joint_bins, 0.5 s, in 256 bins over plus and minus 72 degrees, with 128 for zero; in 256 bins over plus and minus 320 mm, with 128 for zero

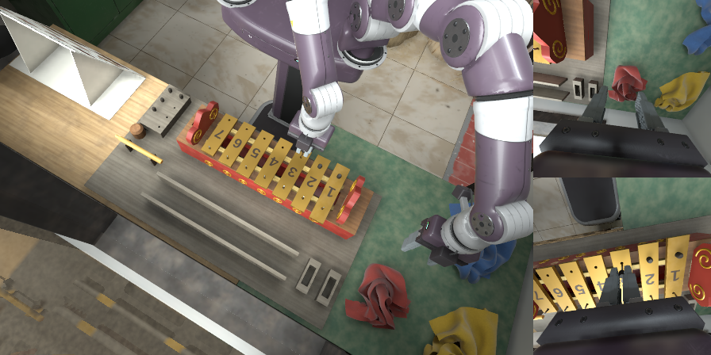R joints -53 39 19 78 0 44 52, 338 186 941, -1 0 -100, -3 100 0, 10. L joints 41 41 12 69 5 54 -44, 458 519 1007, 10 -1 -99, -1 100 -1, 50. Torso joints 734. Base. Camera 716 249 1675, -33 -14 -93, -50 87 5

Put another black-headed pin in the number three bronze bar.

128 132 129 127 129 125 127 0 128 128 128 128 128 128 128 135 128 128 128 128
